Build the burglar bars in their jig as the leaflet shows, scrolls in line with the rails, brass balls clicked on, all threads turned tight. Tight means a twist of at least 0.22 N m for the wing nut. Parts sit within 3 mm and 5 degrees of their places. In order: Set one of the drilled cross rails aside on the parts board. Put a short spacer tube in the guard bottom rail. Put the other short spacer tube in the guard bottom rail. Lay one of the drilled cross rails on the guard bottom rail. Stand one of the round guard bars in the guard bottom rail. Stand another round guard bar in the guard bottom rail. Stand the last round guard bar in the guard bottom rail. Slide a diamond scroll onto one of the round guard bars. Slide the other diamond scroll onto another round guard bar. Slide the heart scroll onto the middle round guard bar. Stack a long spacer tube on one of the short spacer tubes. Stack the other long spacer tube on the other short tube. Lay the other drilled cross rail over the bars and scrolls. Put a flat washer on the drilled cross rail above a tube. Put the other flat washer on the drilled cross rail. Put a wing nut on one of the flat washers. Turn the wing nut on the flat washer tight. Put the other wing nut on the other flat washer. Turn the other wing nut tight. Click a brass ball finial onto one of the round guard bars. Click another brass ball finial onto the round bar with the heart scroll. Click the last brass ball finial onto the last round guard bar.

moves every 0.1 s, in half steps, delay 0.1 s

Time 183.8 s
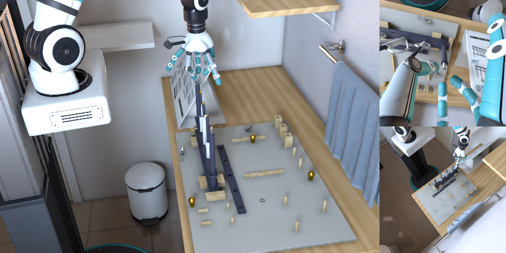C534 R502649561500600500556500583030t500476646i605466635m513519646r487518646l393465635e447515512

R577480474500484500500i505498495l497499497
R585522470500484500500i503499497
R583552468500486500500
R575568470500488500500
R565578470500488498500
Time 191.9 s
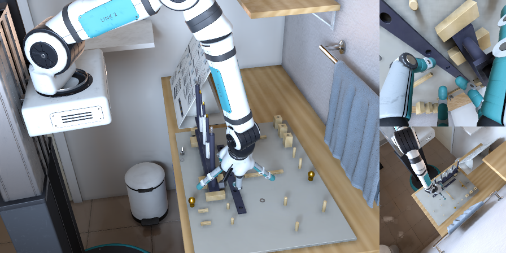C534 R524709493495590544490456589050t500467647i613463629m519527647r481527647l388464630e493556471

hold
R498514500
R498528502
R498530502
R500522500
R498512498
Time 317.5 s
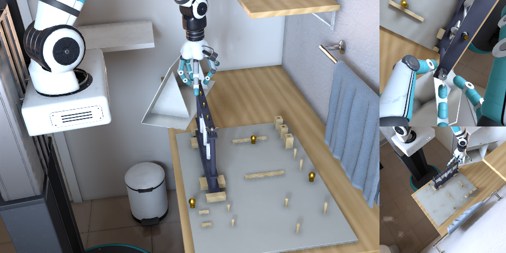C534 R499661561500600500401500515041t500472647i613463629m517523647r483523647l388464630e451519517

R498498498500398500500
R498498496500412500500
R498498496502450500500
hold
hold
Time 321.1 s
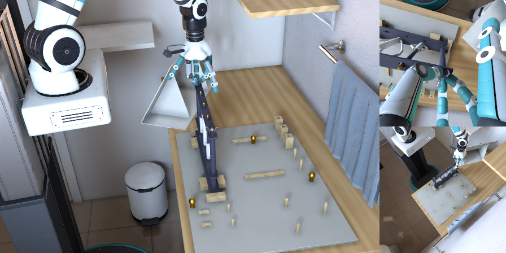C534 R499661561500600500570500571010t500487646i596469642m508510646r492511646l411471645e451519517

R498498498500602500500
R498496498500602500500
R498498498500602500500
R498498498502602500500
R498496498502602500500
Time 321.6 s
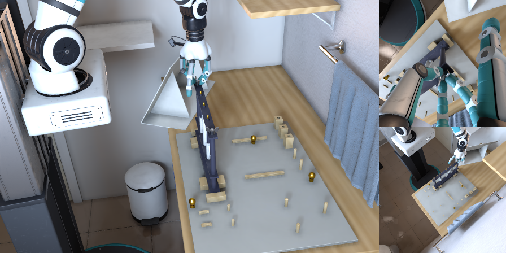C534 R499661561500600500598500482010t500487645i596469642m507510646r492511646l411471645e451520517

R498498498500602500500r506489493
R498498498500602500500
R498496498500602500500
R498496498500602500500
R498498498500602500500
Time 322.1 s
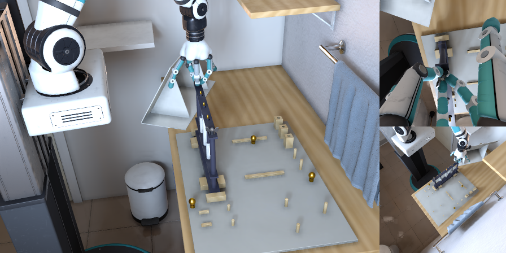C534 R499661561500600500531500405010t500488645i596468642m507510646r492511646l411471645e451520518

R498498498502602500500
R498496498502602500500
R498496498500600500500
R498498498500584500500
R498498498500546500500
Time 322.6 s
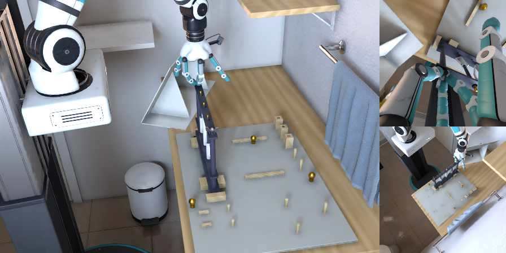C534 R499661561500600500449500414010t500488645i597468642m508510646r492511646l411471645e451520517

hold
hold
R498496500500496498500t500510494m492493494r504490494
R498496500500494498500t500504498i501500499m497497498r502496498
R498498498500492500500t500499500i501500500m500500499r500501500
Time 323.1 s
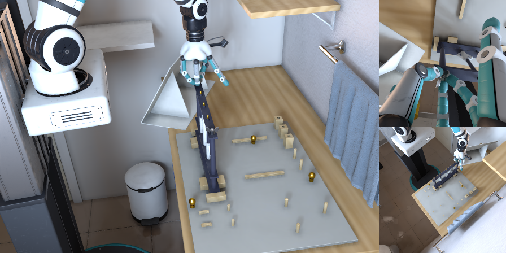C534 R499661561500600500440500420010t500488645i597468642m508510646r492511646l411471645e451520517

R498498498500488500500m500501500
R498498498500482500500t500499500i502499499r499501500
R498498498502470500500m500501500
R500498498502442500500t500498500i501499499m501502500r498502500l498500499
R500498498500414500500t500493500i504499497m504505500r496505500l493498497
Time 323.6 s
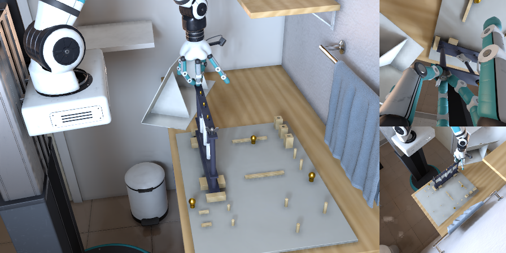C534 R499661561500600500459501409014t500485646i597468642m509513647r491513646l411471645e451519517

R498498498500400500500t500489500i509497493m507509499r495507500l485495491
R498498496500398500500t500488500i509497494m508510499r493509500l484495490
R498498496500398500500i514496489m505507500l486496490
R500498498500398500500t500496501i511497491l490497492
R500498498500398500500i506498495l493498494
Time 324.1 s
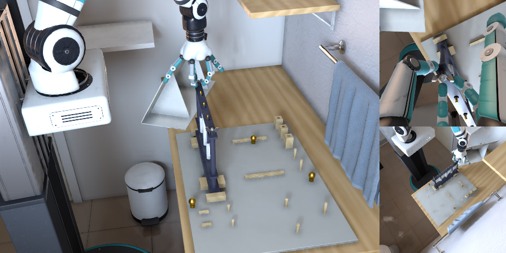C534 R499661561500600500550500413039t500472646i606466636m516522646r484522646l394466635e451520518

R498498498500398500500i505498495l495498496
R498498496500398500500
R498498496500398500500
R498498498500398500500
R498498498500398500500
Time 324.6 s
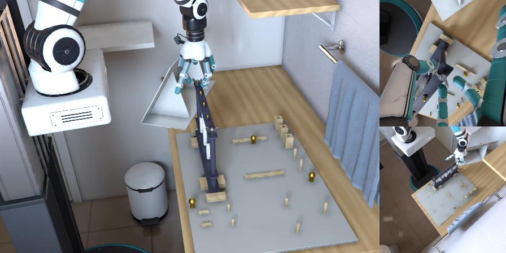C534 R499661561500600500600500493041t500472647i612463630m516523646r483523646l387463629e451520518

R498498498500398500500
R500498498500398500500
R500496498500398500500
R498498496500398500500
R498498496500398500500
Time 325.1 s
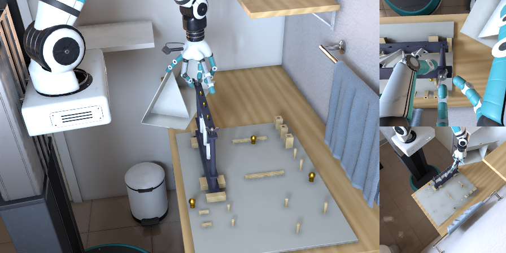C534 R499661561500600500561500579041t500472647i612463629m516523646r483523646l388463630e451520517

R498498498500398500500
R498498498500398500500
R498498498500398500500
R498498498500398500500
R500498498500398500500
